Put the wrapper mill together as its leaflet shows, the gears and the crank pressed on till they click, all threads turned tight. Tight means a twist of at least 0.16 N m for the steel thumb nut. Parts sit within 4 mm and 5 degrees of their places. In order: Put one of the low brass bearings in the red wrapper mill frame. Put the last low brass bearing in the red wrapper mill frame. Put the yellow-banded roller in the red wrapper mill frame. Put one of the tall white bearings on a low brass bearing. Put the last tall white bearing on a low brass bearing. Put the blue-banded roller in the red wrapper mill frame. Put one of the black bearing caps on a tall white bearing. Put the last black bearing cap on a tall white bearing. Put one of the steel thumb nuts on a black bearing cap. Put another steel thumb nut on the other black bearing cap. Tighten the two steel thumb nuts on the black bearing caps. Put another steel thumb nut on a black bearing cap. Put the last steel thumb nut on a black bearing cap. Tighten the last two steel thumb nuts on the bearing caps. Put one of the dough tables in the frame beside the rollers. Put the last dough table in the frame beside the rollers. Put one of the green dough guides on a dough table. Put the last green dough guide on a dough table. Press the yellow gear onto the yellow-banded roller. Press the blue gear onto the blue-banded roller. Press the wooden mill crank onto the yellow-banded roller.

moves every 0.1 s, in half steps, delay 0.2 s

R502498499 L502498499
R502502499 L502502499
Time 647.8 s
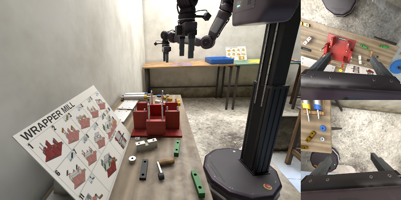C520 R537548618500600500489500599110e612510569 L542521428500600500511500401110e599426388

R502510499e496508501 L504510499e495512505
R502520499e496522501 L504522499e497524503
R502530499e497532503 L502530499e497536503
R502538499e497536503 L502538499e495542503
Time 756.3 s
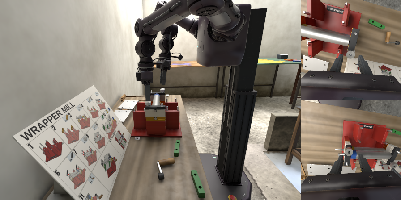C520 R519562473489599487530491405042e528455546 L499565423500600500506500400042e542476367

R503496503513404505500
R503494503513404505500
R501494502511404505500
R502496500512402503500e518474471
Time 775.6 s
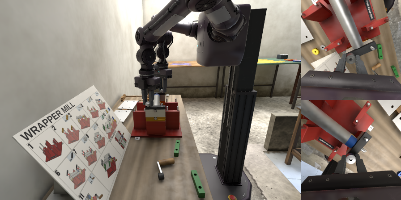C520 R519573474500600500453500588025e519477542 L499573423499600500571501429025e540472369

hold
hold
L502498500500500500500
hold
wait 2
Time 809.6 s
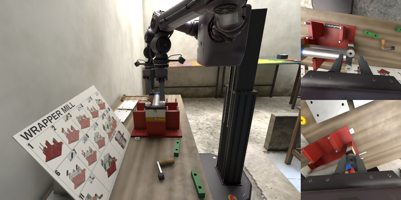C520 R503572475500600500541500591025e521471541 L515565421501600499499499400042e551476362

hold
hold
L503512503
L503526503501500502500
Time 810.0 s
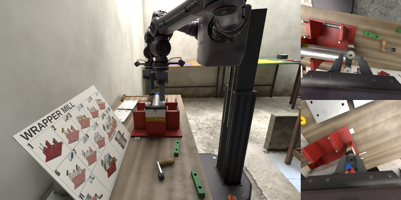C520 R503572475500600500541500591025e521471541 L515566421500600499499499400042e551477361

L501530502
L501524502
L503514503
hold
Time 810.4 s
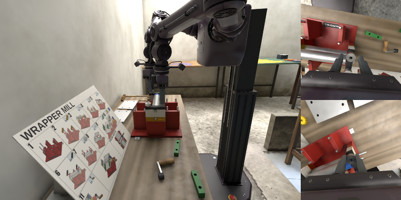C520 R503572475500600500541500591025e521471541 L515571421500600500499500400042e550479362

hold
L502498500500500500471
hold
hold
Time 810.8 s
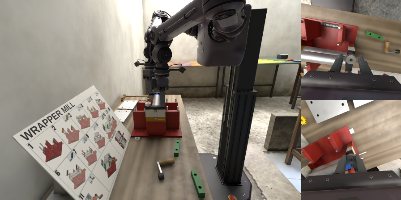C520 R503572475500600500541500591025e521471541 L515572421500600500499500400042e550479361

hold
hold
hold
hold
hold
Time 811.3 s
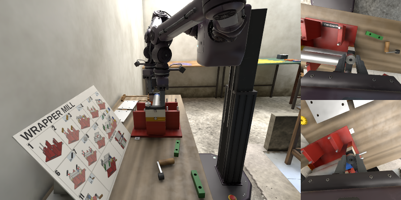C520 R503572475500600500541500591025e521471541 L515572422500600500499500400025e550479361

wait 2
R501502502500526500500 L501498502500524500500e497492503
R501502502500552500500 L501498502500552500500
R501502502500580500500 L501498502500580500500
R501502502500602500500 L501498502500600500500e497492503
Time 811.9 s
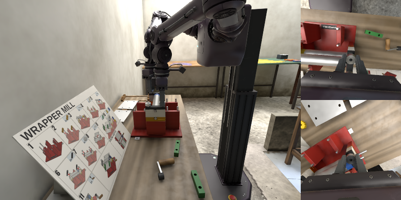C520 R503572475500600500564500577025e520472541 L515572421500600500472500404025e550478362

R501502502500612500500e495520503 L501498502500610500500
R502502500500614500500e497510495 L501498502500612502500
R502502500500612500500e499504498 L501498502500612502500
R502502500500612500500e499506498 L501498502498612500500
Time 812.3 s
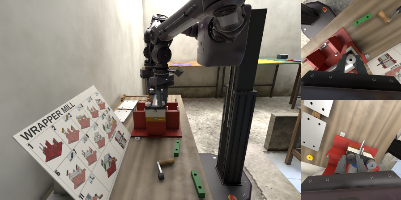C520 R503572475500600500600500504025e520476542 L515572421500600500410500457025e550477362

R500502500500614500500e499502496 L501498504500612502500
R500502500498614500500e499506498 L501498502500612502500e501512496
R500502500498614500500e499504496 L503498503500612502500
R500502502498614500500e499506496 L503498503500612502500
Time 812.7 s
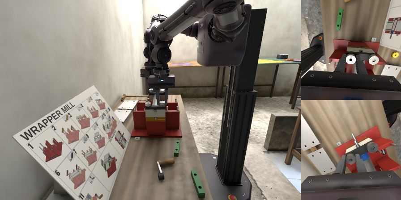C520 R503572475500600500576500435025e519477543 L515572421500600500405500530025e549477362

R500502502498614500500e500500498 L503498503500614502500
R500502502498614500500 L503498503500612500500
R500502502500614500500e499504498 L503498503500612500500
R500502502500614500500e500500494 L503498503500612502500
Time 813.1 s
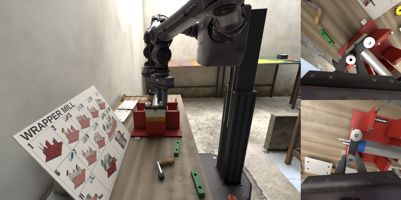C520 R503572475500600500499500400025e519477543 L515572421500600500461500592025e549477362

R500502502500614500500e500500498 L503498503500612500500e499508498
R500502502500612500500e500502502 L504498501500612500500
R500502502500612500500e499504498 L504498501500612500500
R499502504500614500500e500498500 L504498501498612500500
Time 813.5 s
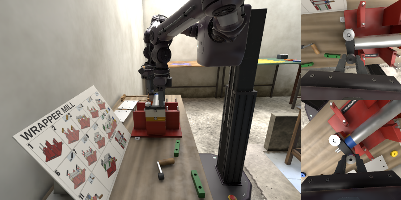C520 R503572475500600500418500443025e519477543 L515572422500600501553500585025e549477362

R499502504500614500500e500502500 L504498501500612500500
R499502504500614500500e500500498 L504498501500612502500
R501502504500614500500e498506500 L504498501498612501500e498508500
R501502504500614500500e499502498 L502498500498612501500
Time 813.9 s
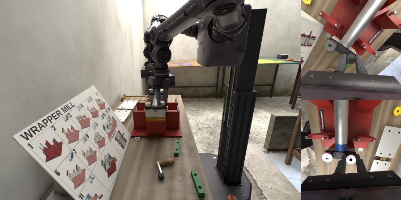C520 R503572475500600499401500515025e520476543 L515572422500600501597500525025e549476362

R501502504500614500500e498506500 L502498500500612502500
R501502502500610500500 L502498500500608502500
R501502502500590500500e497518505 L502498500498588501500
R501502502498564500500e500498498 L502498500500564502500
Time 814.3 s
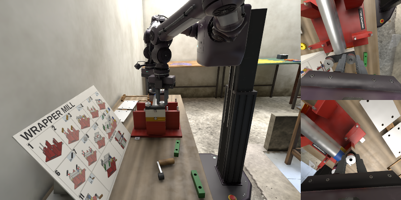C520 R503573475500600500446500584025e519478543 L515573422500600501583500444025e549477362

R501502502500536500500 L502498500500534502500
hold
hold
R501498502
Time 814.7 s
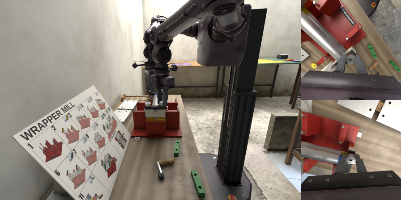C520 R503573475500600500474500597025e519478543 L515573422500600501563500422025e549476362

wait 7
R501498502500500500512 L502498500500500500512
R501500502500496500500 L502498500500498500500
R501502502500490500500 L502498500500490502500
R501502502500472500500 L501498502500472500500
R504500501500450500500 L501498502500450500500
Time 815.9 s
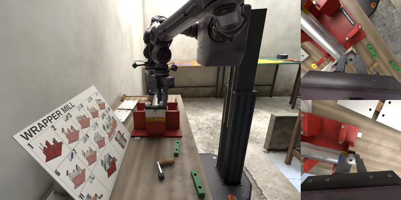C520 R503573475500600500471500596037e519478543 L515572421500600500565501424037e550477362

R503500503500424500500 L501498502498424500500
R503500503500402500500e507472487 L504500501500402500500e495502503
R504498501500394500500 L504500501500394500500
R504498501500392500500 L502498500500392500500
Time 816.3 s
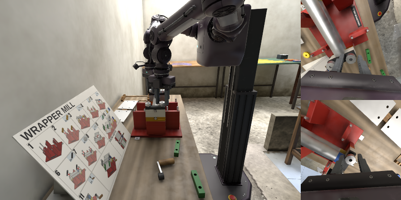C520 R503573475500600500425500566037e520474541 L515573422500600500595500470037e549477362

R501498502500390500500e511466482 L501498502500390500500
R501498502500392500500 L501498502500390500500
R501498502500392500500 L503498503500392500500e498500501
R501498502500392500500 L501498502500392500500
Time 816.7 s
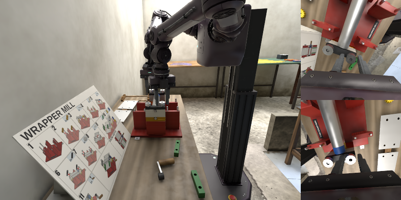C520 R503573475500600500401500488037e522467538 L515573422500600500586500551037e549479361

R503498503500392500500 L501498502500392500500
R504500501500392500500e517468473 L502498500500392498500
R502500500500392500500 L504498501500392498500e500500500
R501498502500392502500 L504498501500392500500
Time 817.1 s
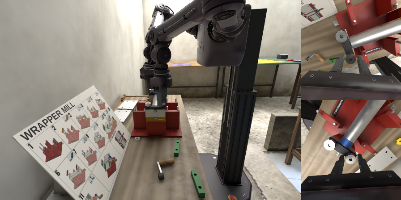C520 R503573475501600501442501419037e525460533 L515573422501600501521499598037e550480361

R501498502500392502500e507490489 L501498502498392500500
R501498502500392500500e498504500 L501498502498392500500
R501498502500392500500e499502496 L501500504500392500500
R501498502500392500500e501498494 L501500502500390500500
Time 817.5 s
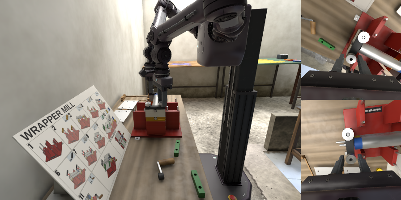C520 R503573475500600501521501402037e528456531 L515572421500600501441500581037e550481361

R504498501500390500500e499504498 L504498501500390500500
R504498501500390500500e498506500 L504498501500392500500
R501500502500392500500e499504498 L501498502500392498500
R501500502500392500500e499502498 L501498502500392498500
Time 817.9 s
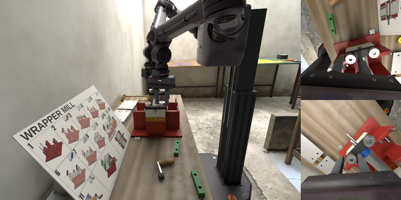C520 R503573475499600500587501451037e528456530 L515573422499600501401499511037e550482361

R502498500500392500500e496506499 L501498502500392500500
R502498500500392500500e501500496 L504498501500392500500
R501498502500392500500e501498494 L504498501500392498500
R503498503500396500500e498504500 L502498500500394498500
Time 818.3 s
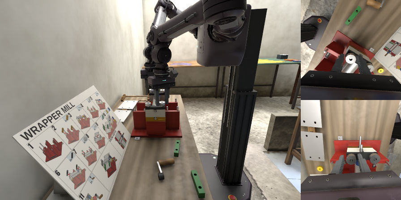C520 R503573475499600500595501531037e528456530 L515572422499600501425500434037e550483360

R504500501500414500500 L501498502500414500500
R502500500500438500476 L501500502500438500476
R501498502500464500500 L502498500500464500500
L502498500
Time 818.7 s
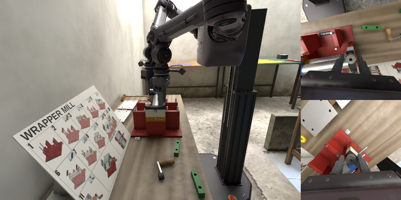C520 R503573475500600500557500582037e529454529 L515573422499600501481501402037e550484360

R501498502500518500500 L503498503500518500500
R502498500500546502500 L503498503500546500500
R501500502500576502500 L501498502500576500500e498492501
R502500500500600500500 L501498502500600500500
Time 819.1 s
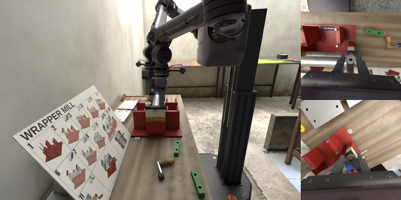C520 R503573475500600500561500579027e528455530 L515572422499600501476501403026e550484360

R502500500498610500500 L501498502500610502500
R502500500498610501500 L501498502500610502500e497494503
R500500500500610502500 L501498502500610502500
R500500500500610502500 L501498502500610502500
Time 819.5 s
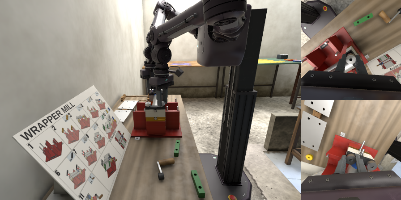C520 R503573475500600500599500516025e524462535 L515573421500600501416500446025e550482361

R500500500498610501500 L501498502500610502500e498496501
R500500500500610502500 L503498503501610502500
R500500502500610502500 L503498503501612502500
R500500502500610502500 L503498503501612502500e500494502
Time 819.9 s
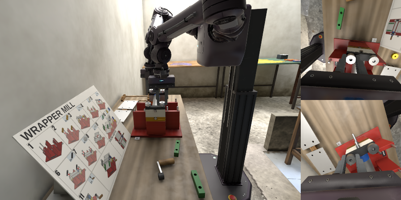C520 R503573475500600501578500437025e521470539 L515573421501600501404500526025e550482361

R498500501500612502500 L503498503501610502500
R498500501500612502500 L503498503501610502500
R498500501500610502500e498508500 L503500503501610502500e499494504
R497500503500610502500 L503500503502610500500
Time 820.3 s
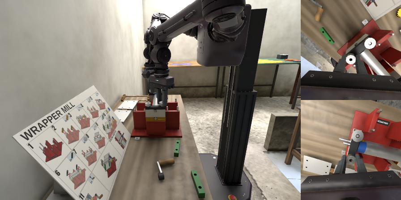C520 R503573475501600501504501400025e519477542 L515573421501600501457500590025e549481361

R499500504501610502500e500498498 L503500503502610500500
R499500504501610502500e501494496 L503500503500610500500
R499500504501612502500e500496498 L504500501502610500500
R499500504500610502500e499504496 L504500501502610500500
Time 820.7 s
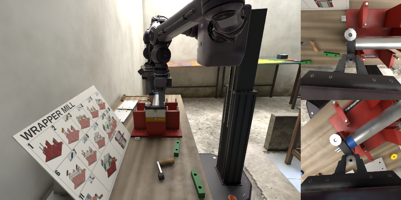C520 R503573475501600500421501439025e519477542 L515573422501600500548500588025e549479362

R499500504500610500500e500500500 L504500501500610502500
R499500504500610500500e501496496 L504500501500610500500
R501500504502610500500e499504496 L502500500500610500500
R501500504502612500500e499502496 L502500500500612502500
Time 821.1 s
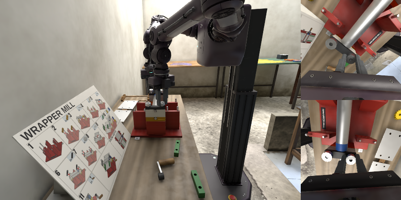C520 R503573475501600499402501519025e519477542 L515573422500600500597500522025e549478362

R501500504500610500500e500502502 L502500500500612502500
R501500504500606500500 L502500500500606500500
R501500504500586500500 L502500500500586500500
R501500504500562500500e498514501 L501498502500562502500
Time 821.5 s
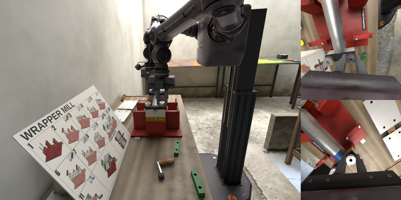C520 R503573475500600499448500586025e519479543 L515573422500600500582500442025e549477362

R501500502500534500500 L501498502500532502500
L501498502502510500500
hold
hold
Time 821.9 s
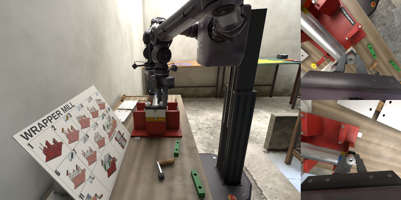C520 R503573475500600499476500597025e519480544 L515573422500600500562500421025e549477362

R503500503500496500512 L501498502500496500512
R503500503500490500500 L501498502500490500500
R503500503500472500500 L501498502500472502500
R501500502500450500500 L502498500500450502500e500498500
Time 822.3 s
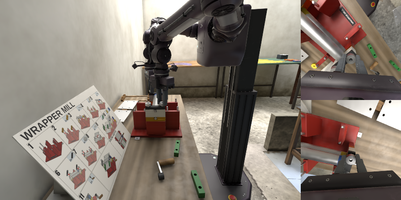C520 R503573475500600499472500596025e519480544 L515573422500600500564500423025e549477362

R501498502500422502500 L502498500500424500500
R502498500500402502500e505472489 L501500502500402500500
R504498501502394500500 L503500503500392500500
R502498500500392500500 L502498500500392502500
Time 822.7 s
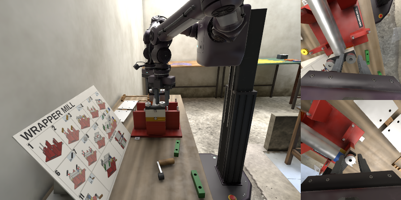C520 R503573475500600500419500559037e520476542 L515573422500600500598500479037e549477362

R504498501500392502500e510468486 L502498500500392502500e498502501
R503498503500392502500 L503498503500392500500
R501498502500390500500 L503498503500392500500
R501498502500392500500e511470480 L502498500500390500500e498502501
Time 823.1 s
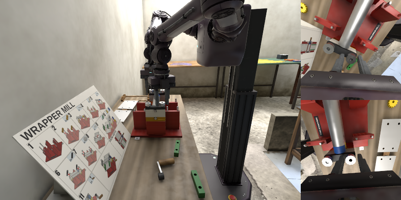C520 R503573475499600499401499490037e521469540 L515573422500600500587500549037e549479362

R501498502500392502500 L502498500500390500500
R502498500500392502500 L501498502500392500500
R504498501500392502500e515470475 L503500503498392500500
R501498502500392502500 L502498500498392500500
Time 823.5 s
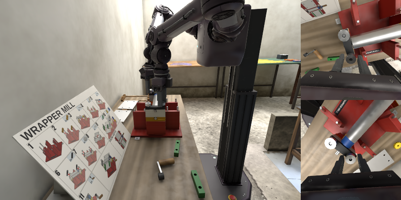C520 R503573475500600499441499419037e524462536 L515573422500600500522500598037e549480362

R501500502500392500500 L502498500500392500500e500500500
R503500503500390500500e509486482 L501498502500390500500
R504498501500392502500e507492489 L501498502500392500500
R501498502500392502500e504498493 L503500503498392500500
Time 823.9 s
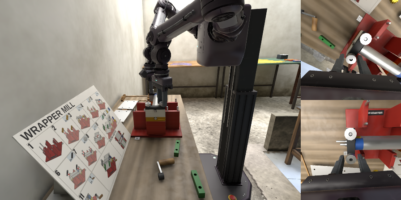C520 R503573475500600499530499405037e527456531 L515573421501600500434500575037e549480361

R501498502500392500500e499504498 L503498503498392500500
R502498500500392500500e496506499 L501498502500392500500
R502498500500392502500e499502498 L502498500500390500500
R501500502500392502500e499502496 L504498501498390500500
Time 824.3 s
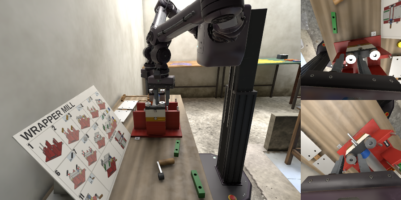C520 R503573475500600499591499458037e528456531 L515573422501600501400501502037e549482361

R503500503500392500500e496506499 L503498503498392500500
R503498503500392500500e496506499 L501498502500392500500
R501498502500390502500e499502496 L501500502500392500500
R502498500500394502500e499504496 L502500500500396500500
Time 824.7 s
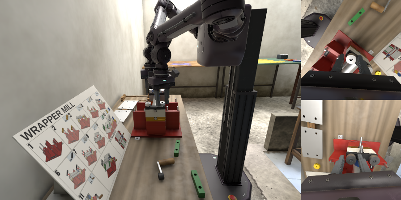C520 R503573475500600499596500529037e528456531 L515573422501600501425501434037e550482361

R502498500500416500500e499504496 L502498500500416500500
R501498502500438500476e496508499 L503496503500438500476
R503500503500464500500 L503498503500464500500
R503500503500488500500
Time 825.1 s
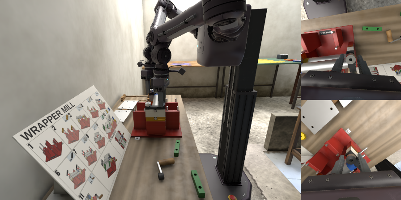C520 R503573475500600500555500584037e528456531 L515573422500600501483501401037e550483360

R501498502500518500500 L501498502500516500500
R502498500500546500500 L501498502500546500500
R502498500500576500500 L501498502500578500500
R502498500500600500500 L501498502500600502500
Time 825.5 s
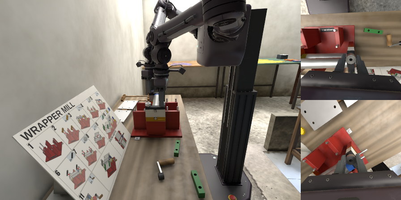C520 R503573475500600500566500575025e527457532 L515573422500600501469501405027e550483360

R502498500500610500500 L501498502500608502500e498490501
R502498500500612500500 L501498502500610500500
R502498500500610500500 L503498503500610500500
R500498500498610500500 L503498503500610500500
